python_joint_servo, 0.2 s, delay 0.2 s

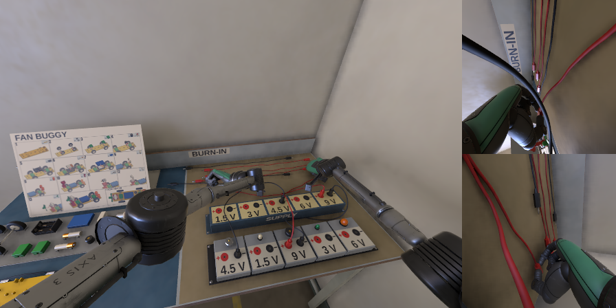R joints 51 33 -41 55 20 -44 -17, 683 -408 2, 18 -61 -78, 91 40 -10, 2, tips 18 34 106, 19 58 108, 7 45 64, -10 41 58, -22 41 52. L joints 72 -13 -99 31 25 -99 53, 570 95 32, -25 77 -58, -95 -31 -1, 2, tips 18 -34 107, 19 -57 108, 6 -45 63, -10 -43 56, -22 -41 52. Torso joints 273. Base. Head 0 31. Camera 132 0 542, 81 0 -59, 0 -100 0
right.servo_j([0.886, 0.574, -0.718, 0.952, 0.356, -0.764, -0.295])
right.gripper.move(0.002)
right.move_thumb(0.018, 0.034, 0.106)
right.move_index(0.019, 0.058, 0.108)
right.move_middle(0.007, 0.045, 0.064)
right.move_ring(-0.010, 0.041, 0.058)
right.move_little(-0.022, 0.041, 0.052)
left.servo_j([1.261, -0.233, -1.735, 0.539, 0.442, -1.731, 0.928])
left.gripper.move(0.002)
left.move_thumb(0.018, -0.034, 0.107)
left.move_index(0.019, -0.057, 0.108)
left.move_middle(0.006, -0.045, 0.063)
left.move_ring(-0.010, -0.043, 0.056)
left.move_little(-0.022, -0.041, 0.052)
torso.move(0.273)
base.move(0.000, 0.000, 0.000)
head.move(0.001, 0.540)

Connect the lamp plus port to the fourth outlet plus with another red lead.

right.servo_j([0.774, 0.589, -0.760, 1.060, -0.129, -0.676, 0.055])
right.gripper.move(0.000)
right.move_thumb(0.018, 0.040, 0.103)
right.move_index(0.020, 0.051, 0.105)
right.move_middle(0.007, 0.045, 0.063)
right.move_ring(-0.010, 0.042, 0.057)
right.move_little(-0.021, 0.041, 0.052)
left.servo_j([1.262, -0.237, -1.735, 0.532, 0.442, -1.728, 0.926])
left.gripper.move(0.000)
left.move_thumb(0.018, -0.045, 0.101)
left.move_index(0.021, -0.046, 0.102)
